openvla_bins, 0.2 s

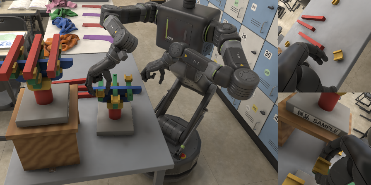R -156 -4 933, -3 91 42, -99 4 -14, 30, tips 15 22 124, 24 67 125, 6 67 126, -10 42 56, -22 42 51. L 70 -62 1192, -5 80 60, 96 20 -19, 58, tips 15 -10 124, 24 -83 126, 6 -83 125, -10 -40 66, -21 -39 59. Base. Camera 1571, 5 -80 -60

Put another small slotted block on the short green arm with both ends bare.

128 129 129 128 128 128 83 128 124 129 128 131 128 128 131 129 128 128 128 128 128 128 128 128 128 128 128 128 154 128 128 128 128 128 128 128 128 128 128 128 128 128 128 128 128 128 128
